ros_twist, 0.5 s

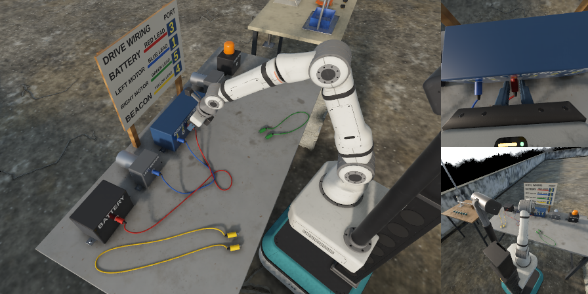R 635 231 55, 49 14 -86, 28 -96 0, 20. Base. Camera 13 724 852, 44 -47 -77, -74 -68 -1

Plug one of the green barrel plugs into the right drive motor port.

twist: {linear: {x: -0.022, y: -0.008, z: 0.037}, angular: {x: 0.00, y: 0.00, z: 0.04}}
gripper: {position: 0.030}
cmd_vel: {linear: {x: 0.000, y: 0.000}, angular: {z: 0.000}}
